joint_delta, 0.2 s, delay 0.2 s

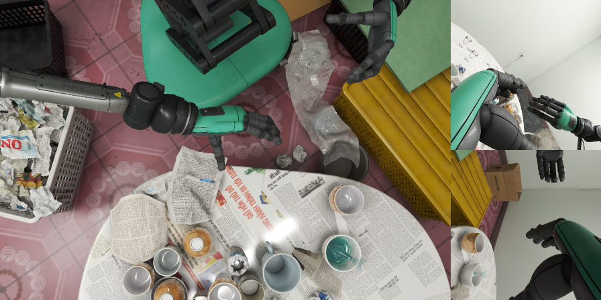R joints -12 87 -18 133 -68 -10 70, 441 -197 700, 76 4 -64, 9 98 16, 96, tips 15 -12 123, 21 106 124, 4 106 125, -12 107 122, -28 104 102. L joints 19 60 -46 110 -1 37 132, 393 63 756, -27 -96 9, -96 27 -2, 96, tips 15 12 123, 21 -106 124, 4 -106 125, -13 -107 122, -28 -104 102. Torso joints 130. Camera 495 -291 1375, -12 9 -99, 58 81 0

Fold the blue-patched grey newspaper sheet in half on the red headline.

R548316461459665176599500i500500500m500500500r500500500l500500500 L500500500499500500500500
